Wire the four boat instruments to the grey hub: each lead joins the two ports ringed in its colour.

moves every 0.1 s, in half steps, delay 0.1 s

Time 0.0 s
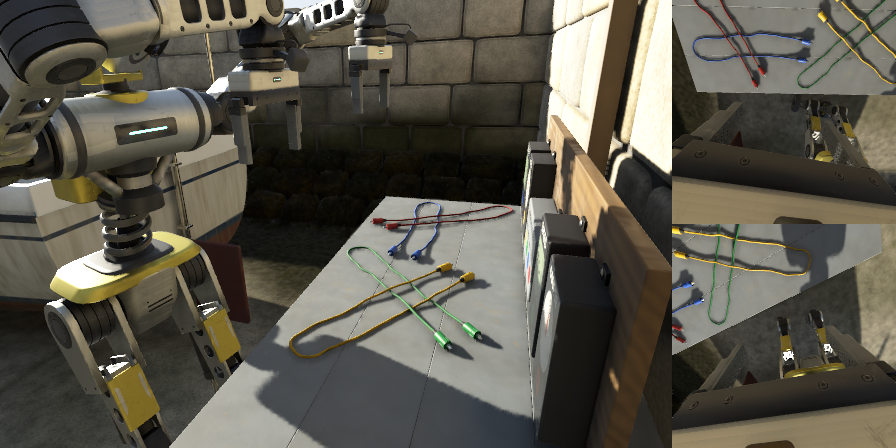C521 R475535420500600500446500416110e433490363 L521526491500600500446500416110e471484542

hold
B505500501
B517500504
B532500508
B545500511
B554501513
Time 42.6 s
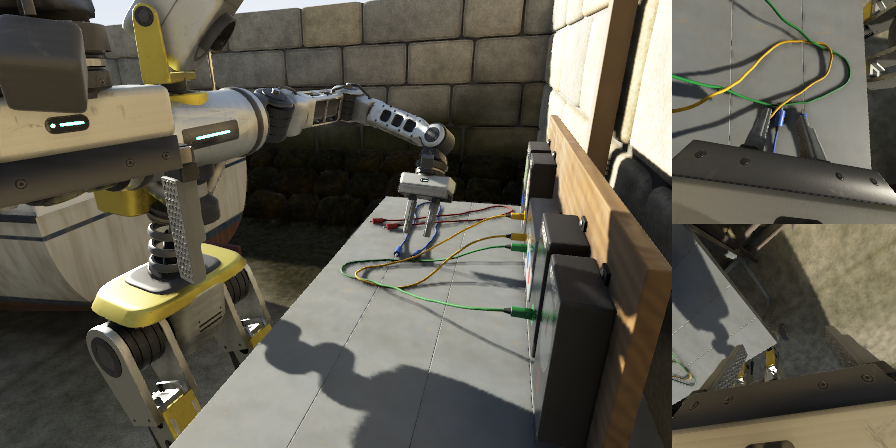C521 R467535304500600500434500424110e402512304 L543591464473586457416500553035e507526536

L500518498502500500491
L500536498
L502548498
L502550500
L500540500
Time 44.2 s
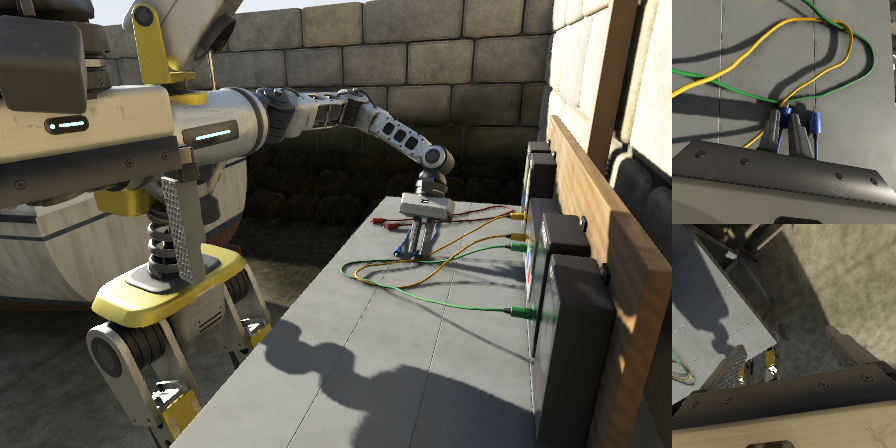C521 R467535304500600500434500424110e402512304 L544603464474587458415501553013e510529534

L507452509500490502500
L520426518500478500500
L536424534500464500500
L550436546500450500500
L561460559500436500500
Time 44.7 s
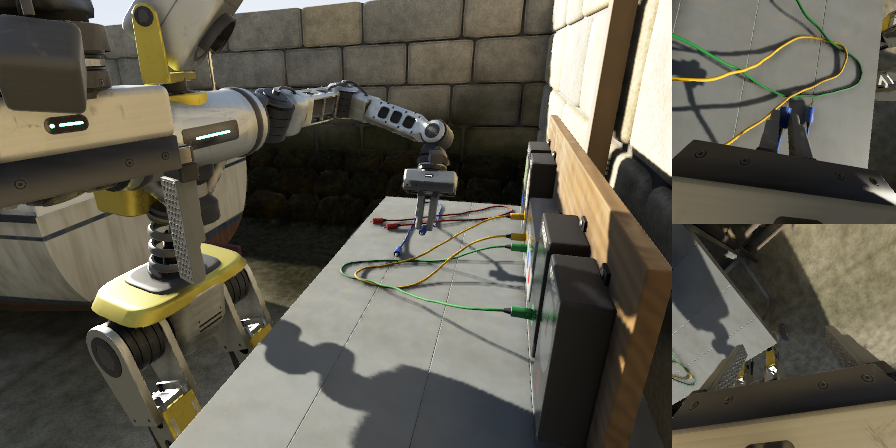C521 R467535304500600500434500424110e402512304 L549588469483587453406500534013e504525538

L570480566500428500500
L573490572500426500500e468490516
L575494576500424500500
L575494576500424498500
L574494578502424498500
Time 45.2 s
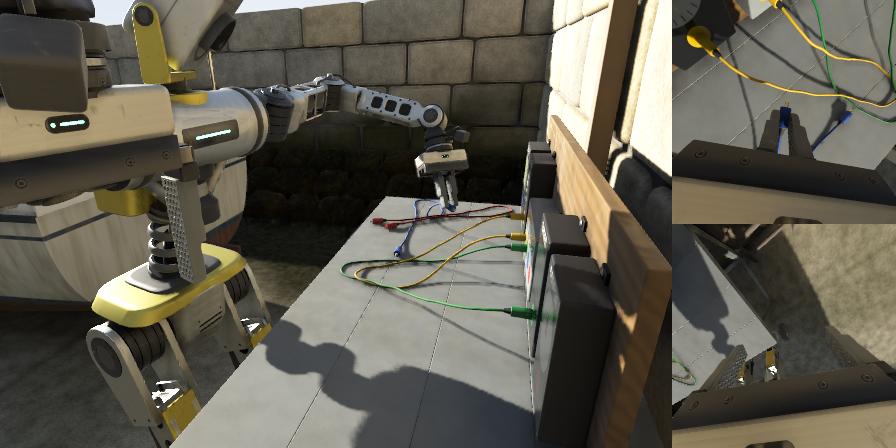C521 R467535304500600500434500424110e402512304 L568583488516587453405499467013e496521542

L574494578502424500500
L572496578500424500500
L569500568500432500500
L565506557500442500500
L559514537500456500500
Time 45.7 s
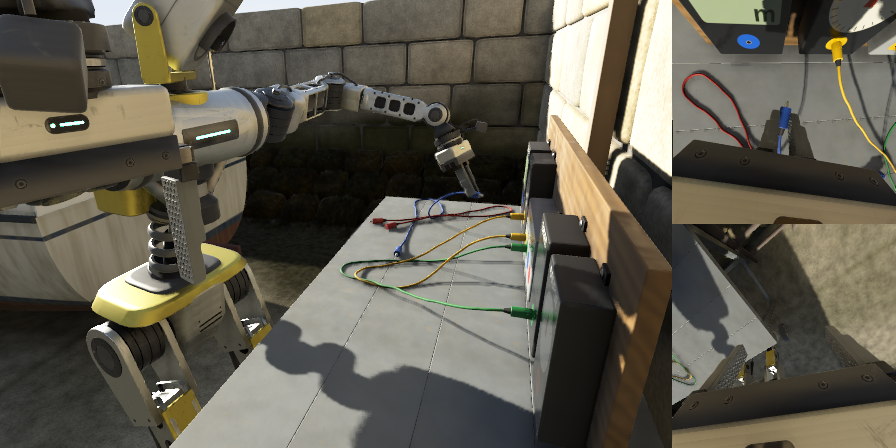C521 R467535304500600500434500424110e402512304 L588582508542587473446500416013e496520542

L549522522502470500500
L535520510502484498500
L523514503500492498500
L510508501500496500500
hold
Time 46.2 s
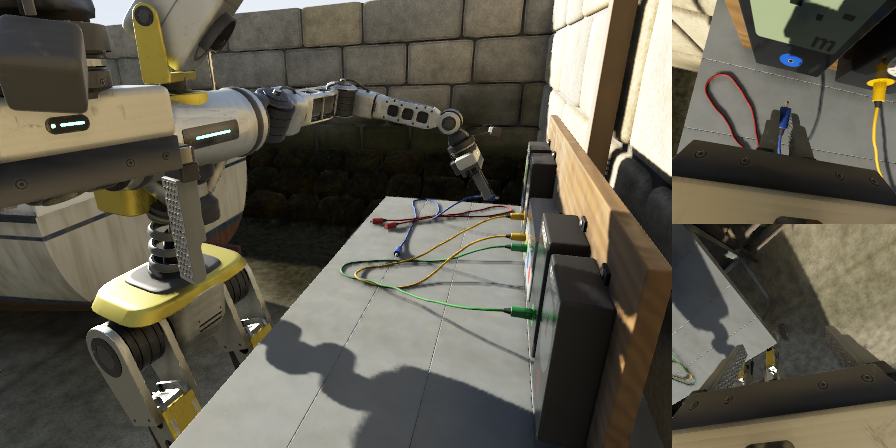C521 R467535304500600500434500424110e402512304 L598587512547587482465500406013e504524539

hold
hold
L520498496
L541496491
L553496488
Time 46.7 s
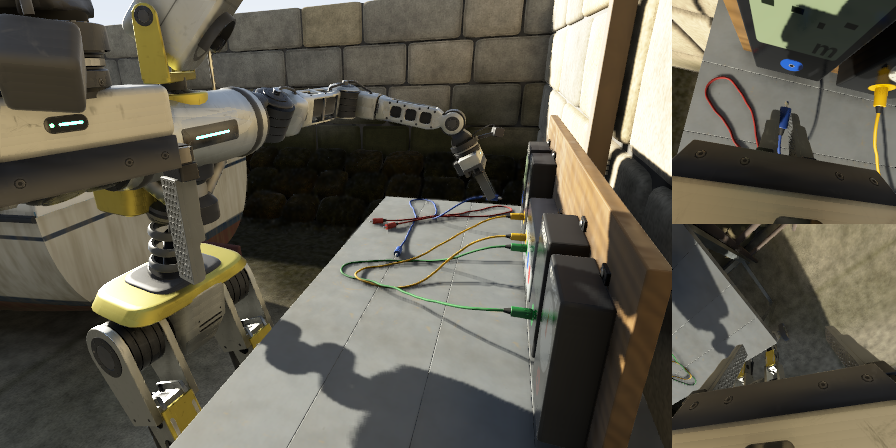C521 R467535304500600500434500424110e402512304 L601586512547587483465500406013e505525538

L553496488
L541498489
L531498488
L525498491
L521500491
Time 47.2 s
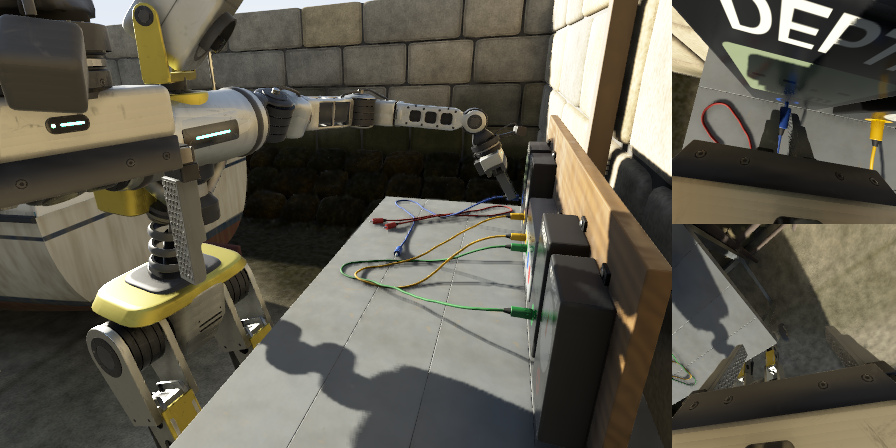C521 R467535304500600500434500424110e402512304 L612586508546587483465500406013e515531530

L523500491
L525500491
L525500491
hold
hold
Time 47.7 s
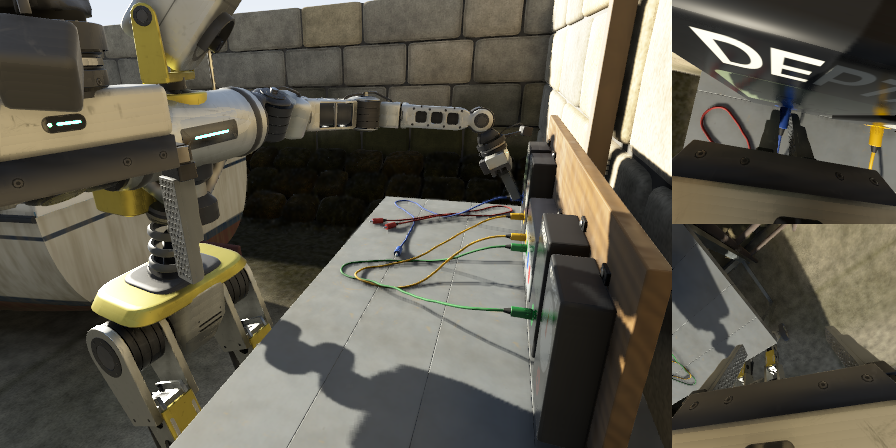C521 R467535304500600500435500424110e402512304 L614586508544588483465500406013e519532526

hold
L508500497
L498500500
L496500500
L496500500
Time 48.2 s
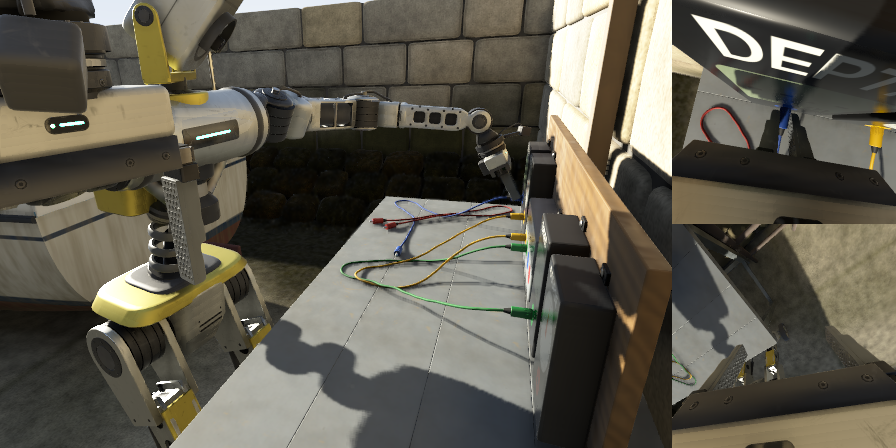C521 R467535304500600500434500425110e402512304 L614586508547587483465500406013e518532528

hold
hold
L498500500500500500523
hold
hold
L498498500
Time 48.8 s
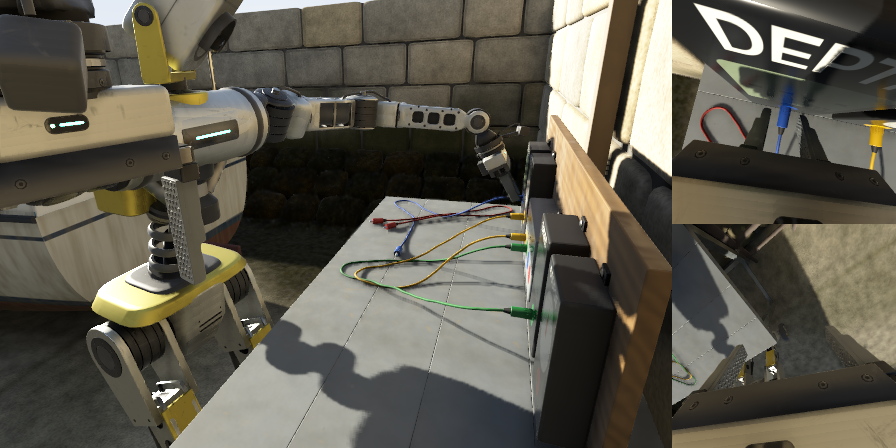C521 R467535304500600500434500424110e402512304 L614586508547586483465501406036e517531528

L490490503
L481478506500502500500
L458466503500510500500
L437462491498520500500
L416476472498540500500
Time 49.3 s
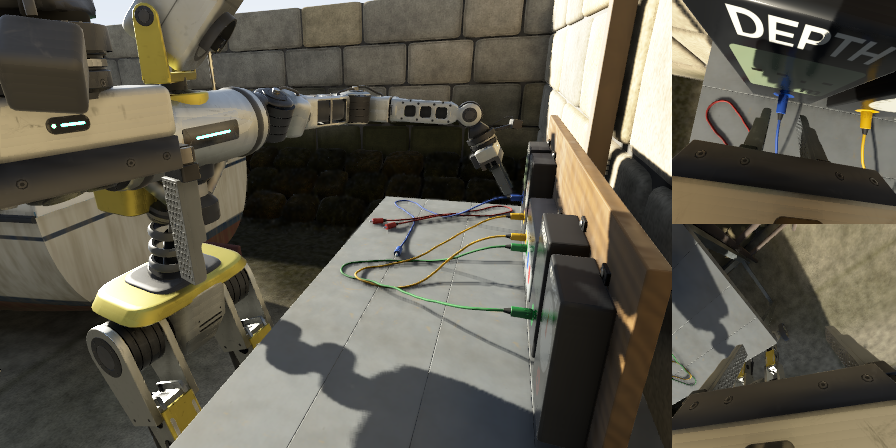C521 R467535304500600500434500424110e402512304 L607580508546586481460501408036e513529532

L402492451500560500500
L392504436500572502500
L385508431500576502500e456484523
L383510429500578502500
L383510431498578500500
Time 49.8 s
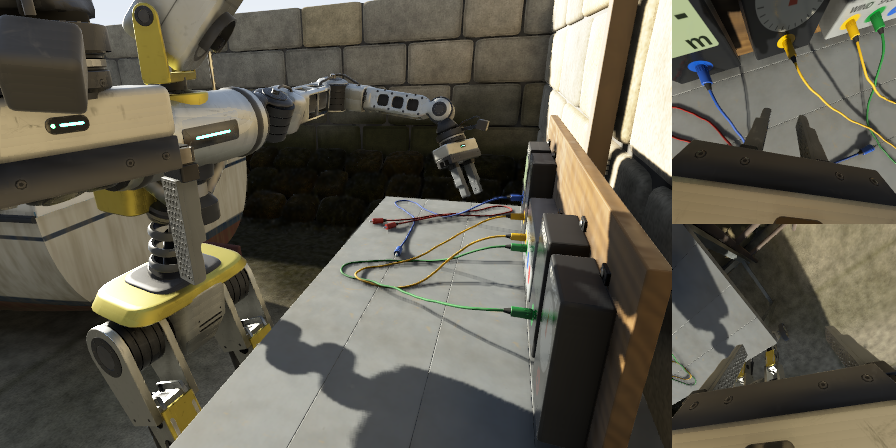C521 R467535304500600500434500424110e402512304 L579579494528587459416501445036e498521541

L381512434498580502500
L384512435500578502500
L388516439500572500500
L395522444498564500500
L412532452498548502500
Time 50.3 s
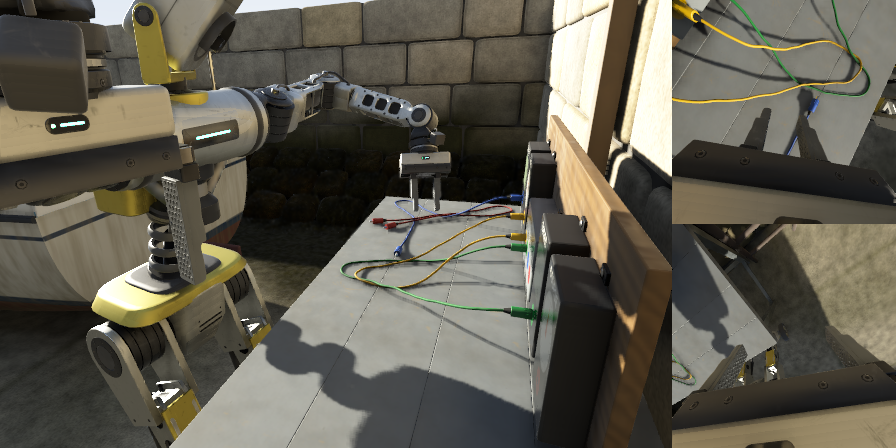C521 R467535304500600500434500424110e402512304 L548583477495587451401501512036e493519543

L431540462500532502500
L455534475500520500500
L472524485500510500500
L487512493
hold
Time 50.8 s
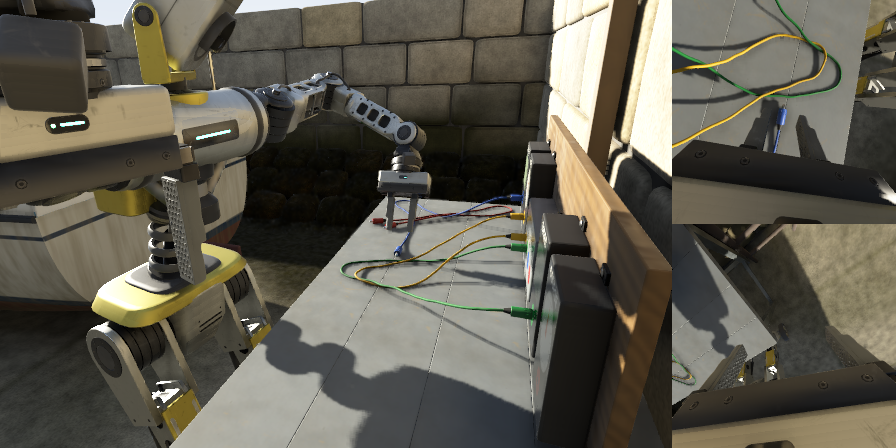C521 R467535304500600500434500424110e402512304 L534591470483587453406500534036e494519543

hold
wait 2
L500518500500502500500
L500536498
L500548498
L500550498
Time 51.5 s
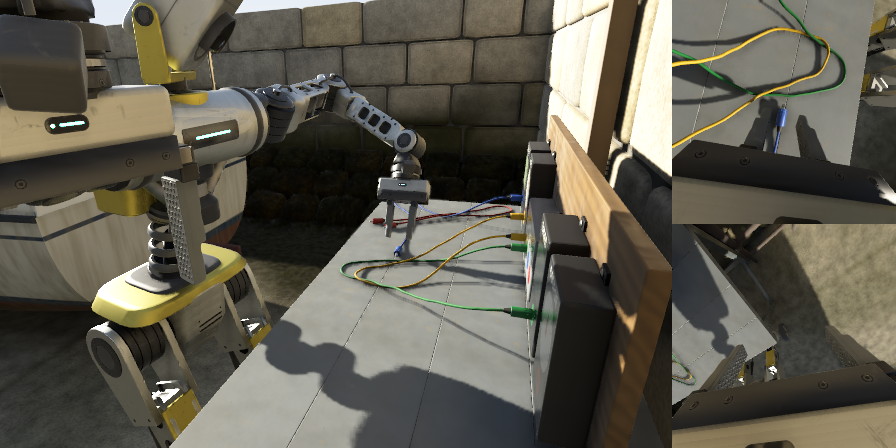C521 R467535304500600500434500424110e402512304 L534596470483587453406500534036e496520542

L500540500
L500524500
L500510500
hold
hold
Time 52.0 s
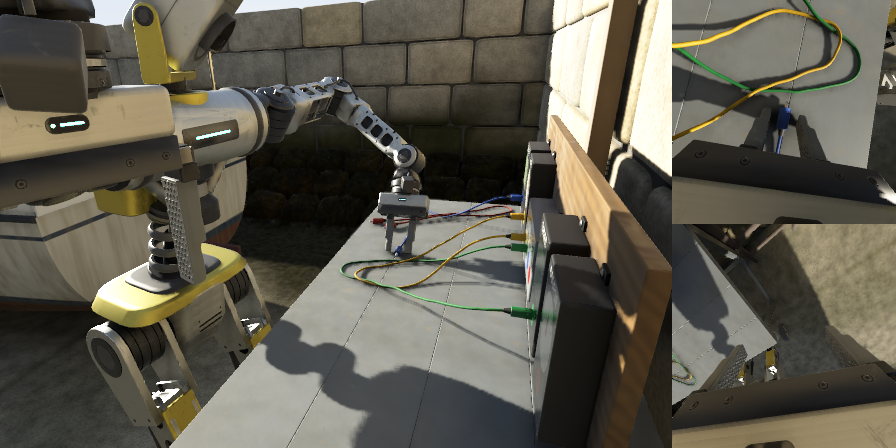C521 R467535304500600500434500424110e402512304 L534604469483587453406500534036e499522541

L500500500500500500464
hold
hold
hold
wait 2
L500490500
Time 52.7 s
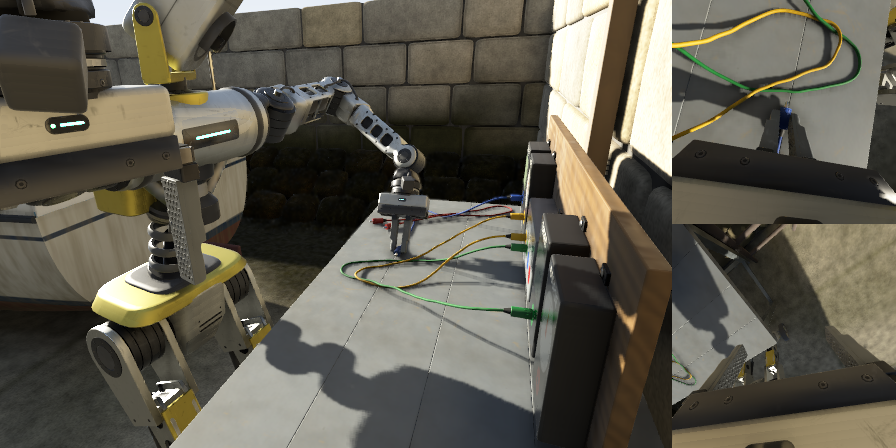C521 R467535304500600500434500424110e402512304 L534604469483587453406500534013e499522541

L502476498500498500500
L505452491500492500500
L510432483500484500500
L519428470500470500500
L527436457498458500500
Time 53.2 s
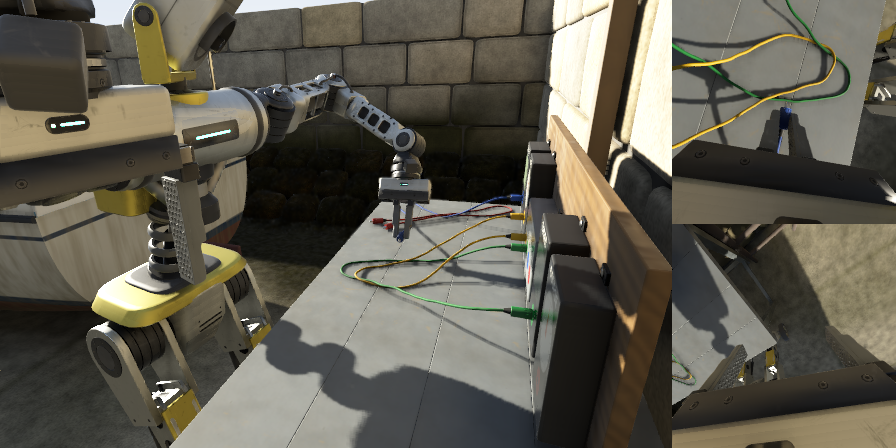C521 R467535304500600500434500424110e402512304 L535592467488587452403500526013e496520542

L536456443498446500500
L539476437500436502500
L541490435500432502500
L541494435500430500500
L541494435500430500500
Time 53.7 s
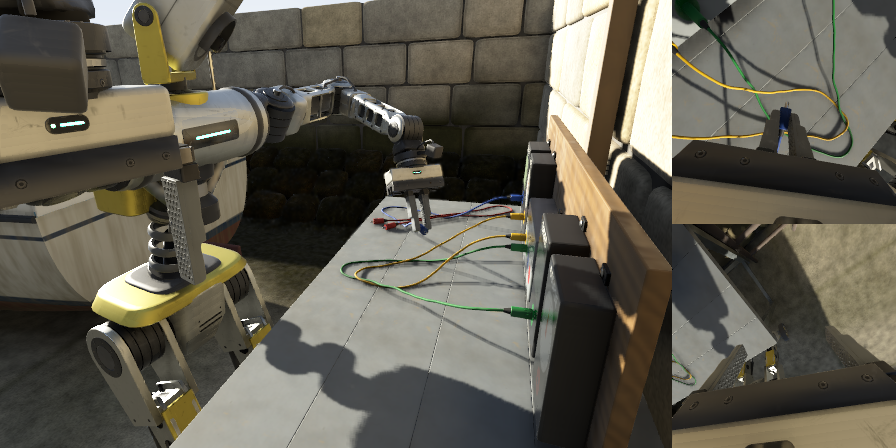C521 R467535304500600500434500424110e402512304 L545584451514587453404500472013e501522540

L543492437498428500500
L545492436498428498500e579540436
L543492438500428498500
L542498445500436500500
L540508451498448500500
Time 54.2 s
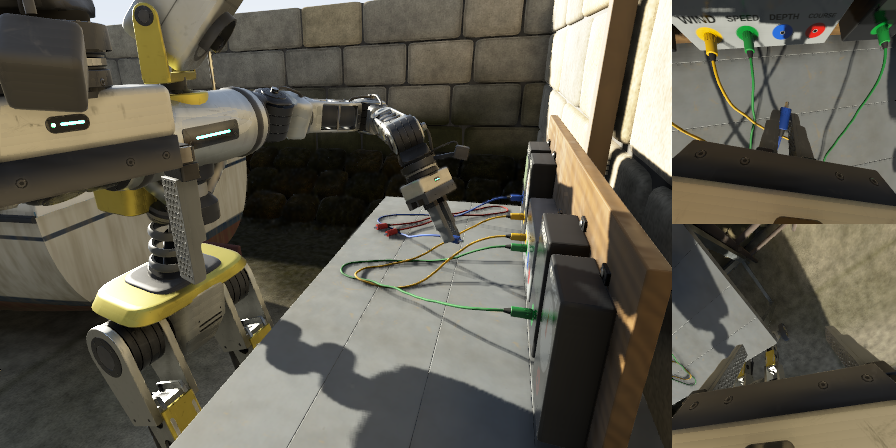C521 R467535304500600500434500424110e402512304 L557582432542587473445500416013e525535519

L540516463500462500500
L535522474500476500500
L526520481500486500500
L517514488500492500500
L509506495
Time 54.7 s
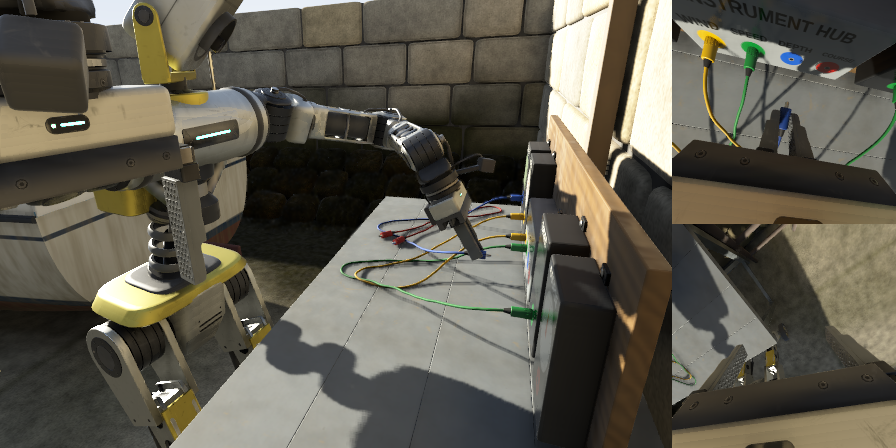C521 R467535304500600500434500424110e402512304 L566586425547587483465500406013e532541506

hold
hold
hold
L520500496
L541500491
L551500488
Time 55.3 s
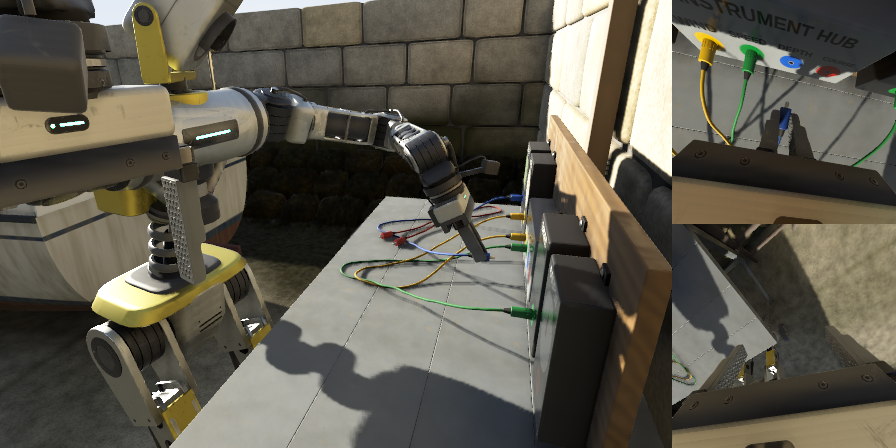C521 R467535304500600500434500424110e402512304 L568587425547587483465500406013e532541506

L551500486e512494478
L543498487
L531498488
L525498491
L521500493
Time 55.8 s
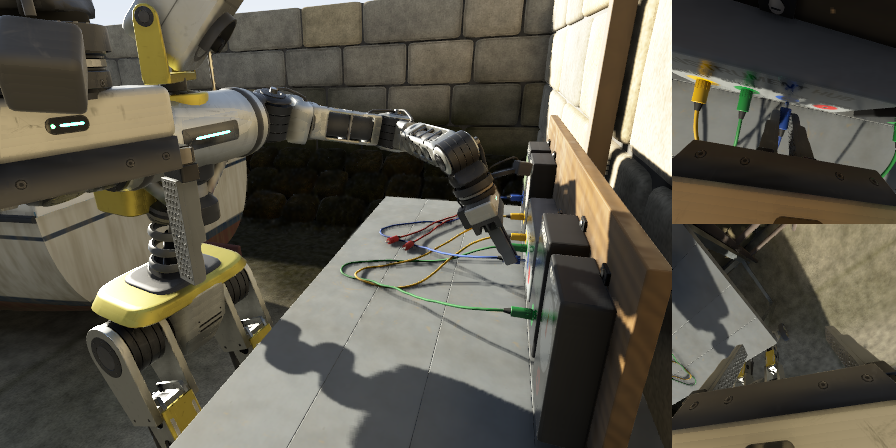C521 R467535304500600500434500424110e402512304 L580587421546587483465500406013e535540500

L521500491498500498500
L525500491
hold
L517500494
hold
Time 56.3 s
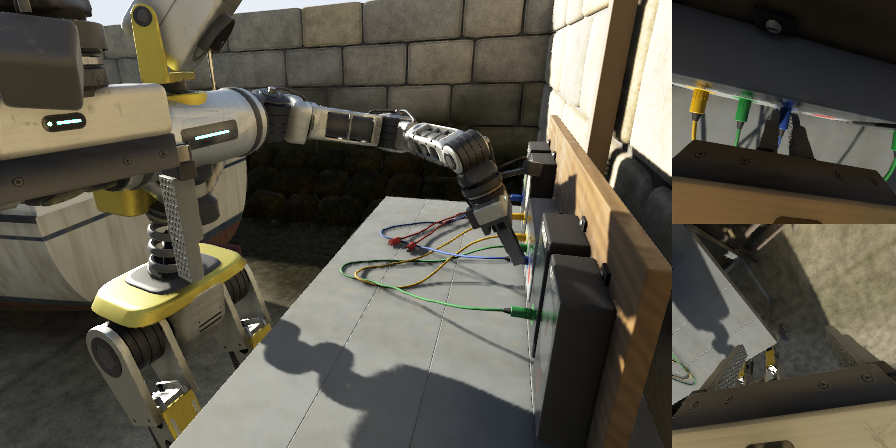C521 R466535305500600500435500424110e402512304 L582587421545588483465500406013e535541498

hold
L506500497
L496500500
L494500501
hold
hold
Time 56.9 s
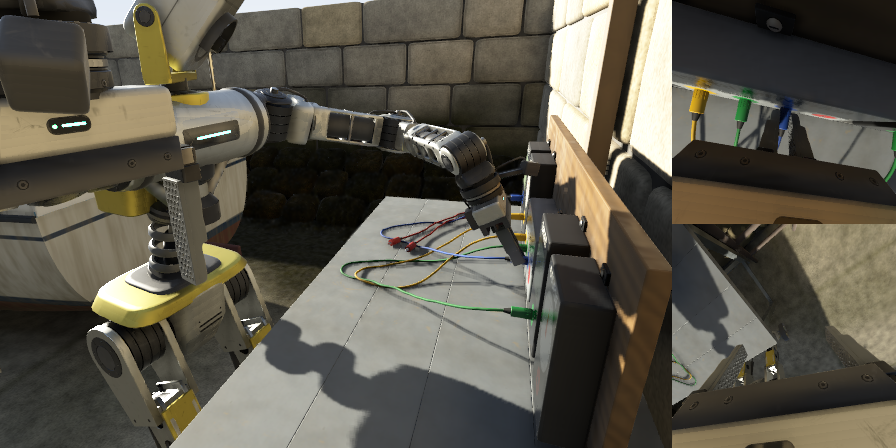C521 R467535304500600500434500425110e402512304 L582587421547586482465500406013e535541499

L496500500500500500523
hold
L498498500
L500498500
L492490503
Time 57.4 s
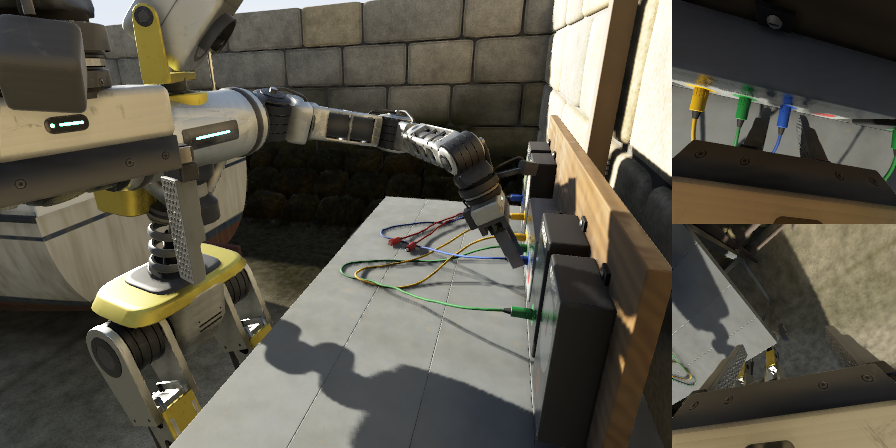C521 R467535304500600500434500424110e402512304 L581586421547586482465500406036e535541499

L481480508500502500500
L470468516500508500500
L460464523500516500500
L458472535500532500500
L461486543500550500500
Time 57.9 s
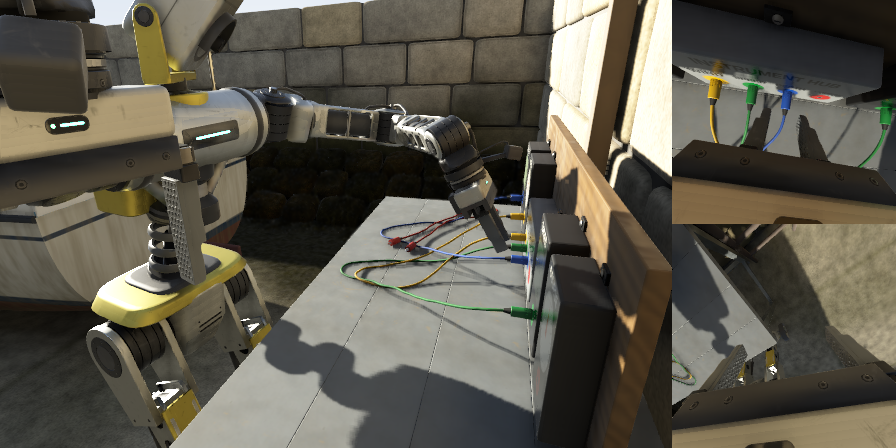C521 R467535304500600500434500424110e402512304 L574579425546586478457500410036e533538505

L463500549502562500500
L464504551500568500500
L462506553500572502500
L462506555500572500500
L462506555500572500500
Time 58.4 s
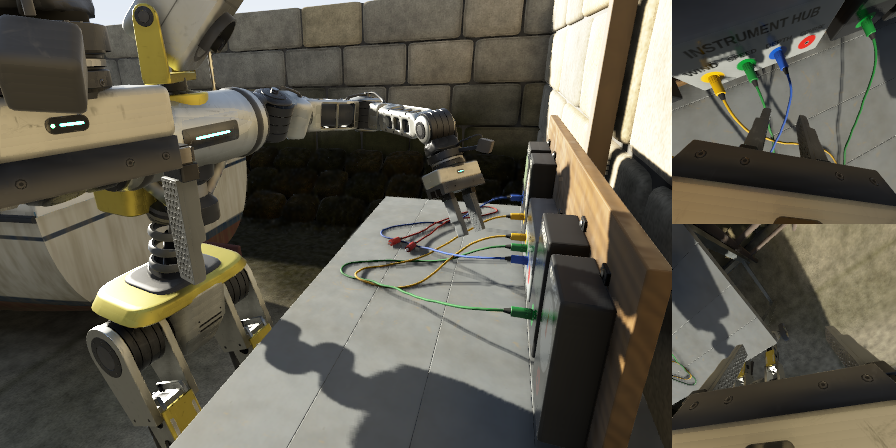C521 R467535304500600500434500424110e402512304 L563580440522586455410500456036e517531529

L462506555500572500500
L460508557500572500500
L461508559500572500500
L461506559502572500500
L461506561500572500500
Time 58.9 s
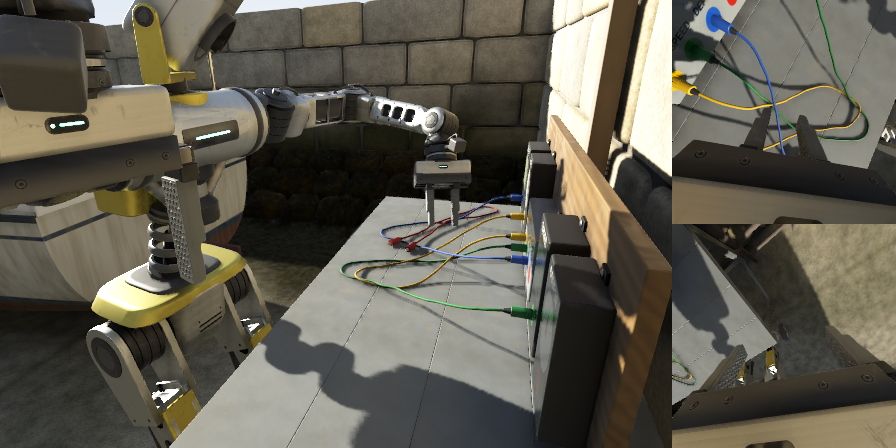C521 R467535304500600500434500424110e402512304 L554581454493586450401500514036e510527535

L461514561500566500500
L465522561500556500500
L468532556500542500500
L472538552500530500500
L478534539502518498500
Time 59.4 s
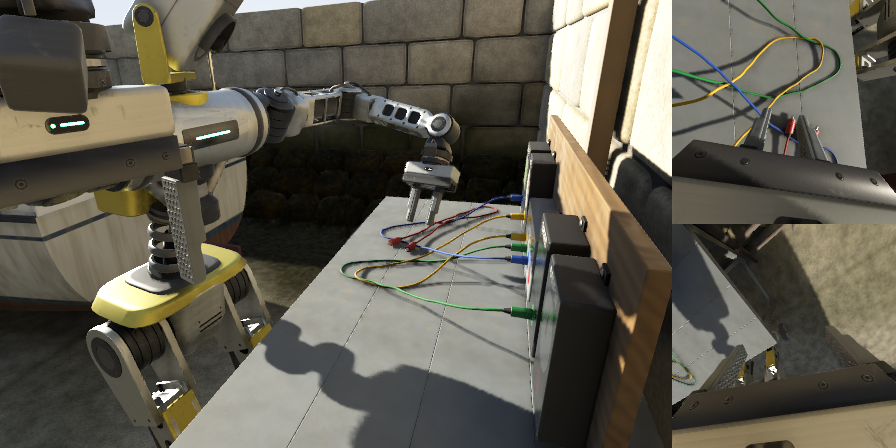C521 R467535304500600500434500424110e402512304 L544587470469586460420500561036e507526537

L487522526502510498500
L493512513
hold
hold
hold
L500516496500498500487
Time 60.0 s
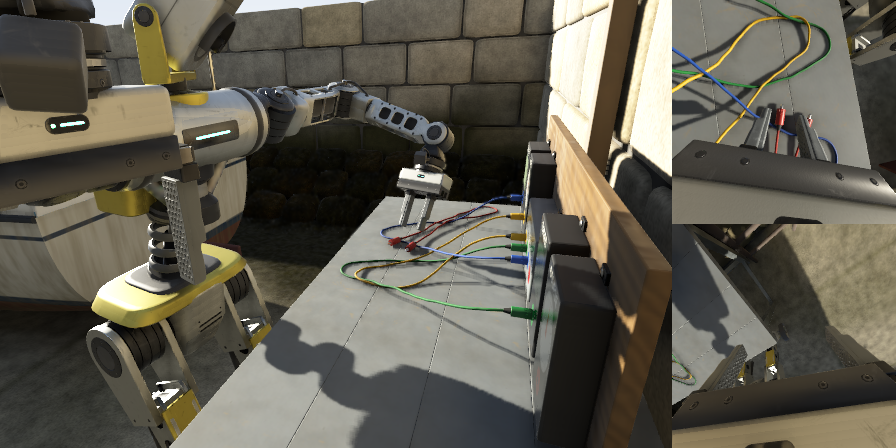C521 R467535304500600500434500424110e402512304 L542591475467587462425500566036e504524538

L499536494500496500500
L500548496500496500500
L498550498500496500500
L498538498
L500524500
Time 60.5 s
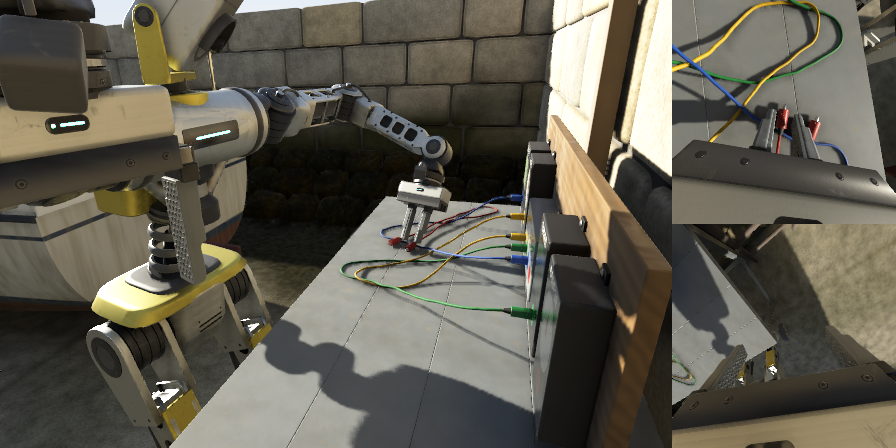C521 R467535304500600500434500424110e402512304 L541601474468587461423500563023e506527537

L500512500
L500504500
hold
L500500500500500500477
hold
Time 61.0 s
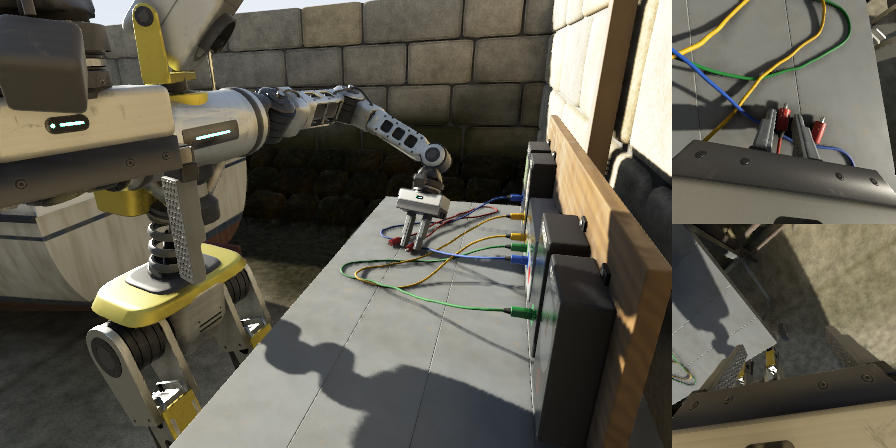C521 R467535304500600500434500424110e402512304 L541604474469587461423500564023e507527537

hold
hold
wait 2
L500490500
L502478496500498500500
L503452488500490500500
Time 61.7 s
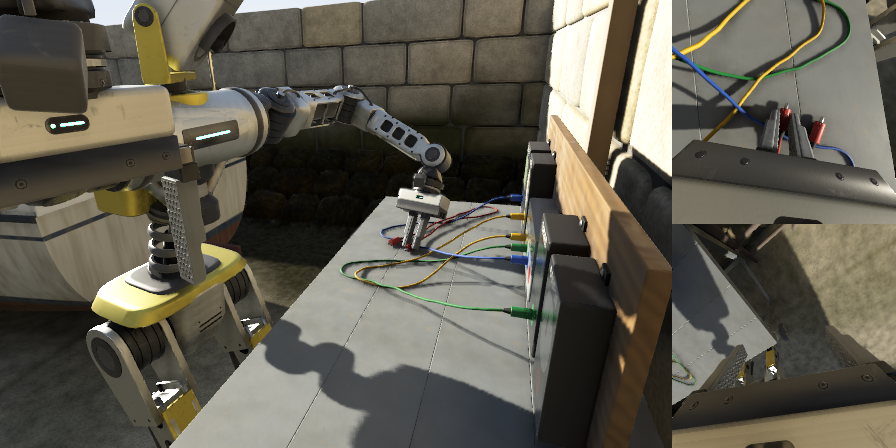C521 R467535304500600500434500424110e402512304 L542602474469587461423500563013e506527537

L505432477500480502500
L509426461500466502500
L511436444498454500500
L516458432498442500500
L519478423500434500500
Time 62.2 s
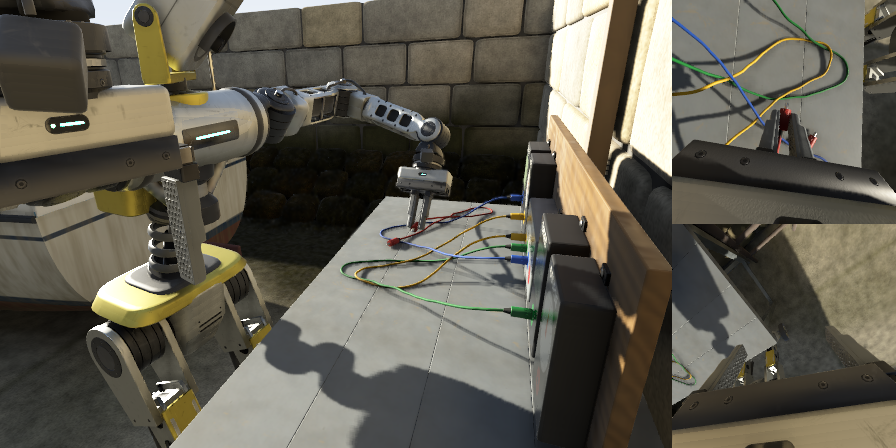C521 R467535304500600500434500424110e402512304 L543587466479587455410500543013e503523539

L521488421500432500500
L519494423500432500500
L519496425500432500500
L520496427498430502500e548526466
L520494427498430500500e557526453
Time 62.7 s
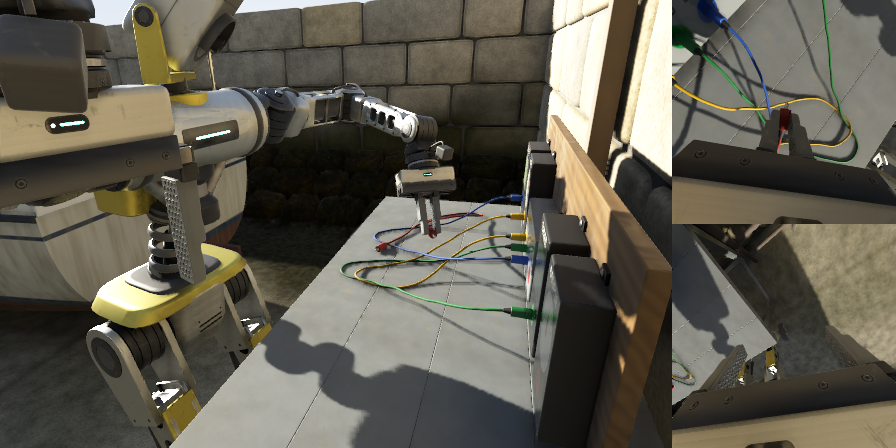C521 R467535304500600500434500424110e402512304 L548583445509587452402500482013e509528535

L520492427500430500500
L518494429500430500500
L520494429498428500500
L522498433498432500500
L523504441500442500500
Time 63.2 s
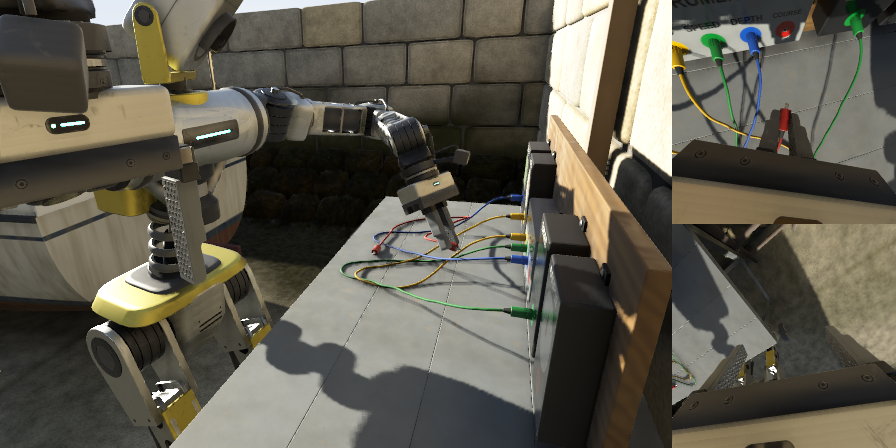C521 R467535304500600500434500424110e402512304 L554582424539587468437500422014e530539510

L527514453500458500500
L530522464500470500500
L525522475500482500500
L518516484500490500500
L509508493
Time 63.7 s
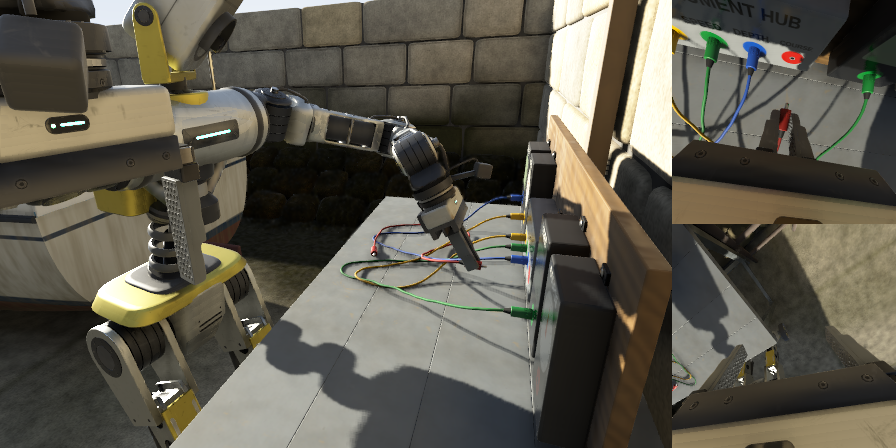C521 R467535304500600500434500424110e402512304 L560586413546587482463500407014e535544495

hold
hold
L500500500
L502500500
L520500496498498496500
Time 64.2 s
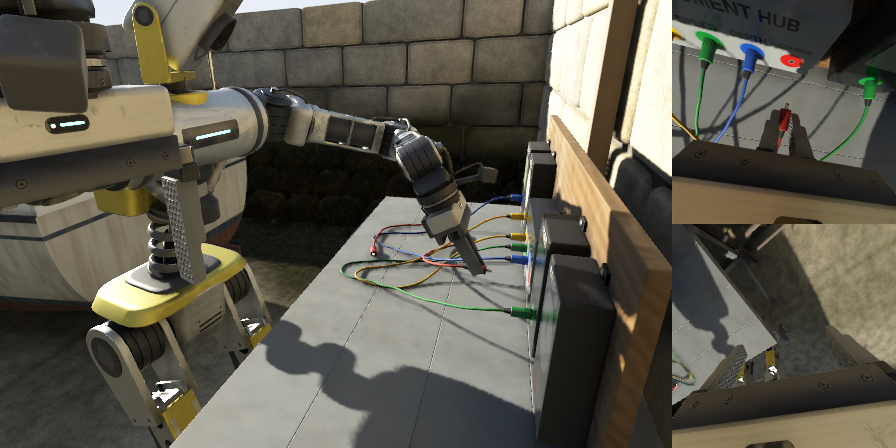C521 R467535304500600500434500424110e402512304 L561587412547587482465500406014e535545494

L539500489497498492500
L551500486497500492500
L555500485497500492500
L545498489497500494500e505494489
L533498490e505492489
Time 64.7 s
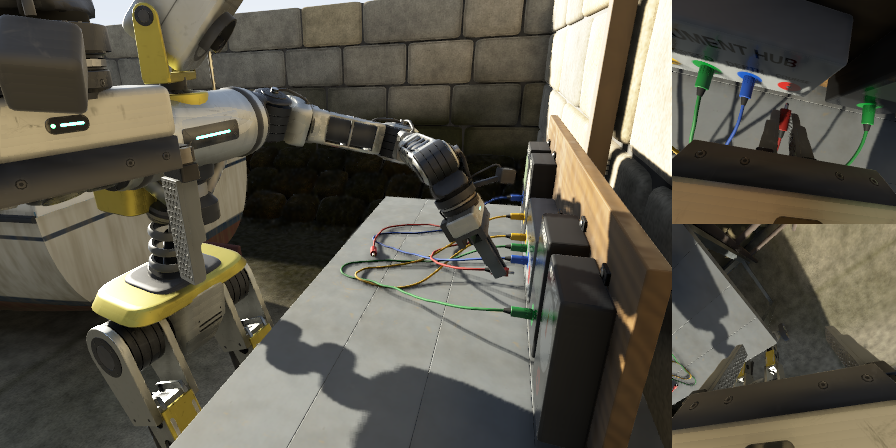C521 R467535304500600500434500424110e402512304 L571587410551584481465500406014e536545492

L525498491
L521500491
L523498491
L525498491
L525498491
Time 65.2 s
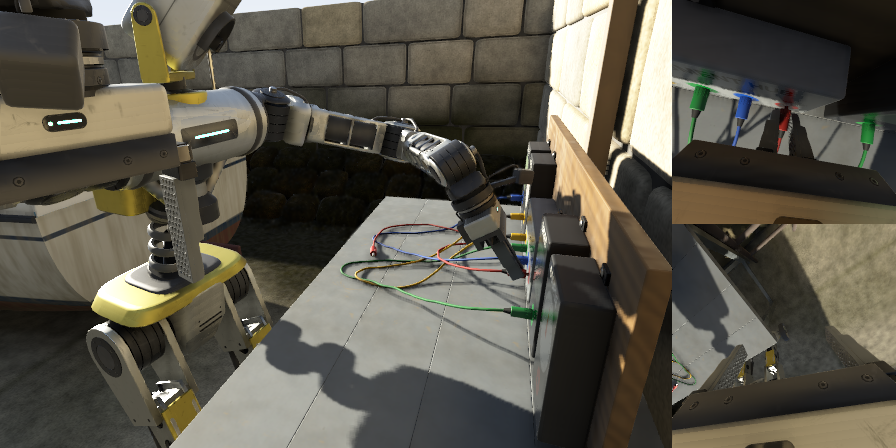C521 R467535305500600500435500424110e402512304 L577587408551584481465500406014e537544489

hold
hold
L506498497
L496498500
L494498501
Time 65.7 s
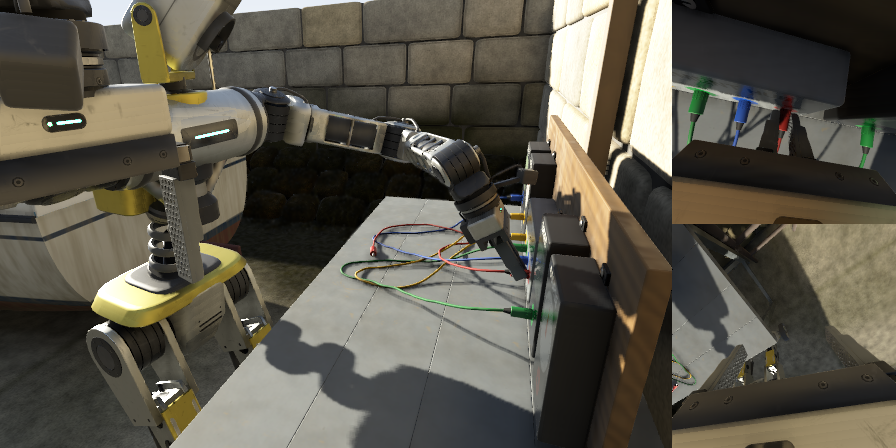C521 R467535304500600500434500424110e402512304 L578587408551584481465500406013e537544489

hold
hold
L496498500500500500522
L498498500
hold
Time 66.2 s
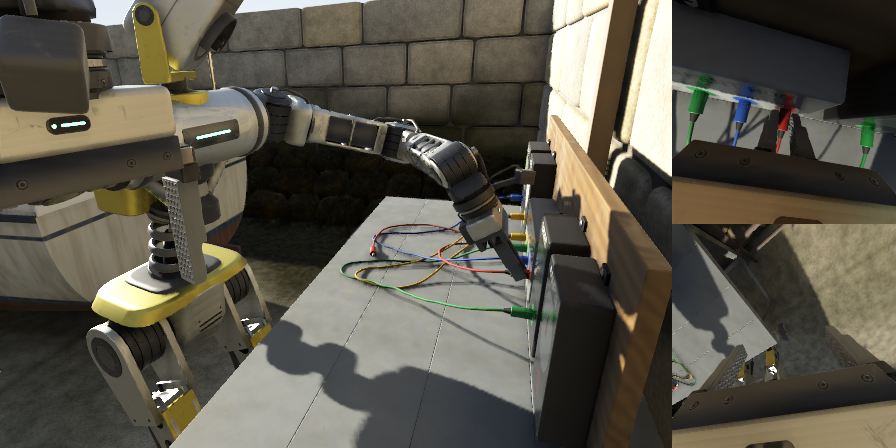C521 R467535304500600500434500424110e402512304 L577587408552583481465500406031e537544490

L498498500
L490490503
L481478508500502500500
L462468521500508500500
L446464537500516500500
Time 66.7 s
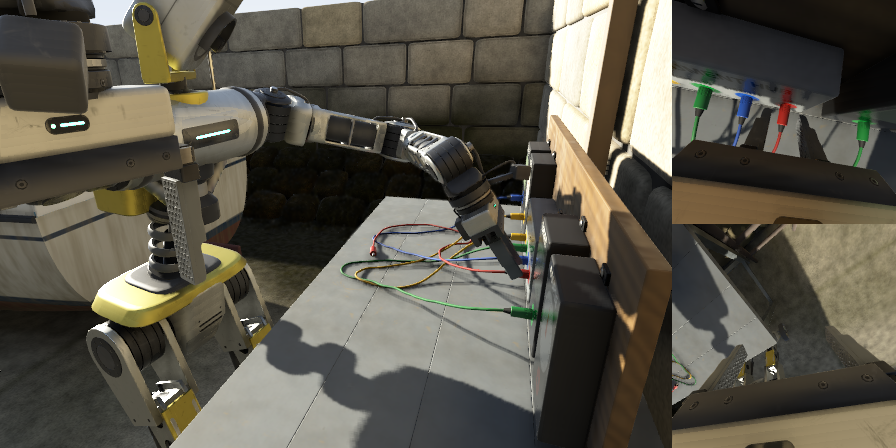C521 R467535304500600500434500424110e402512304 L575584409552583480465500406035e537544491

L434474558500532502500
L427492577502548504500
L422504588502560504500
L418508592502564502500
L417508595502564502500
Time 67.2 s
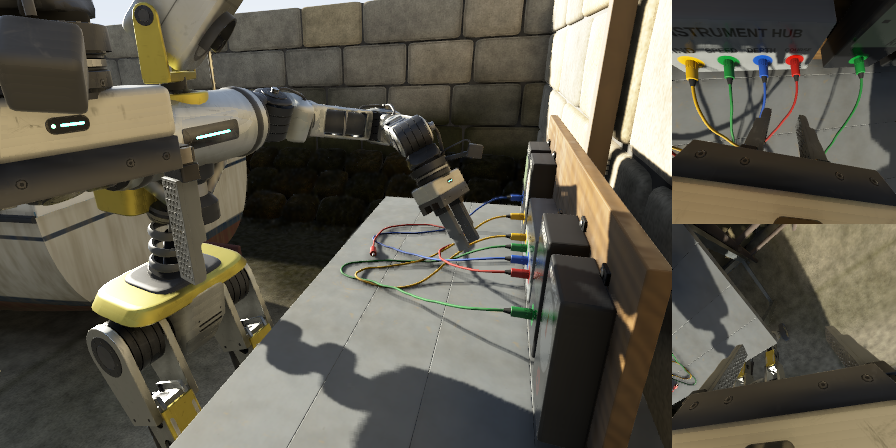C521 R467535304500600500434500424110e402512304 L558579425541584465435500424035e526537516

L417508595502564504500
L420508592502564504500
L424510592504562502500e390438559
L426514589504556500500e394448543
L428518587502552500500
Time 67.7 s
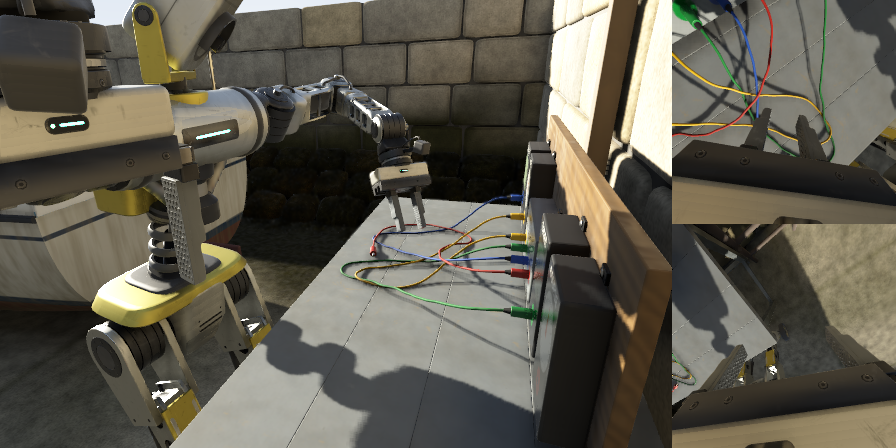C521 R467535304500600500434500424110e402512304 L534582453512586450403500477035e492518544

L439530578502542502500
L451540564500530502500
L465538544500518500500
L477526529502510500500
L490514515
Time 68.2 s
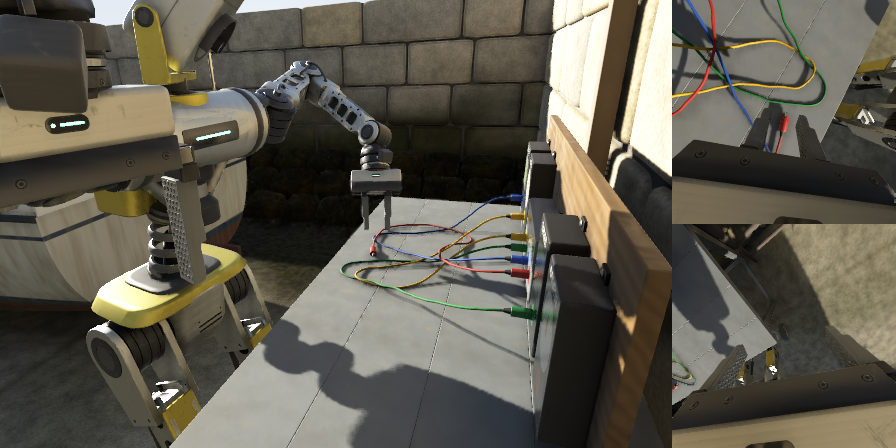C521 R467535304500600500434500424110e402512304 L520590470497586449400501506035e479511546

hold
hold
L500500500
hold
L500514498
L500532498
